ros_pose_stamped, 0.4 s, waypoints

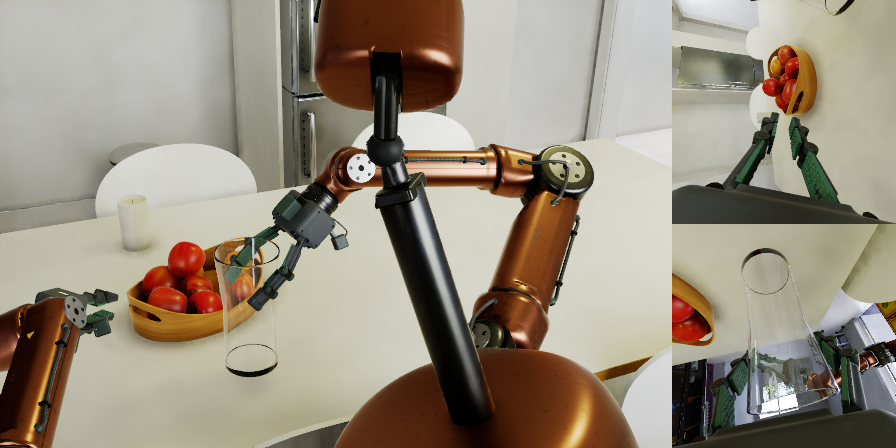R 600 -302 929, 45 63 -63, -81 59 1, 96. L 819 -209 891, 15 -92 -35, 11 37 -92, 21. Camera 4 773 1618, 34 -84 -43, -93 -37 0
right_pose: {position: {x: 0.6000, y: -0.3023, z: 0.9289}, orientation: {x: -0.406, y: 0.807, z: 0.197, w: 0.380}}
right_gripper: {position: 0.0965}
left_pose: {position: {x: 0.8189, y: -0.2092, z: 0.8906}, orientation: {x: 0.004, y: 0.823, z: -0.560, w: 0.096}}
left_gripper: {position: 0.0210}

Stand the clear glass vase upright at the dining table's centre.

right_pose: {position: {x: 0.5820, y: -0.4630, z: 0.9387}, orientation: {x: -0.325, y: 0.844, z: 0.154, w: 0.399}}
right_gripper: {position: 0.0696}
left_pose: {position: {x: 0.8187, y: -0.2091, z: 0.8906}, orientation: {x: 0.003, y: 0.823, z: -0.560, w: 0.097}}
